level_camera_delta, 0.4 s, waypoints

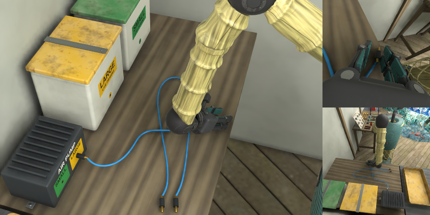R 199 1102 951, 63 57 52, 64 0 -77, 34. Base. Camera 1933, 0 74 67, 100 0 0

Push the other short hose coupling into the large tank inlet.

R504501502500500500499 B500500500
